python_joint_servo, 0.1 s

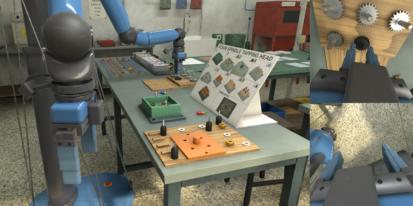R joints 70 27 79 0 -106 -70, 258 -698 156, 0 0 -100, 0 -100 0, 94. L joints 30 18 77 0 -96 -10, 486 451 71, 0 -1 -100, 34 -94 0, 28. Torso joints 770. Base. Camera 412 -1112 415, -4 94 -33, 100 4 0
right.servo_j([1.218, 0.474, 1.374, 0.000, -1.848, -1.218])
right.gripper.move(0.094)
left.servo_j([0.528, 0.323, 1.343, 0.005, -1.668, -0.176])
left.gripper.move(0.028)
torso.move(0.770)
base.move(0.000, 0.000, 0.000)

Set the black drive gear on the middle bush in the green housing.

left.servo_j([0.527, 0.321, 1.336, 0.003, -1.658, -0.175])
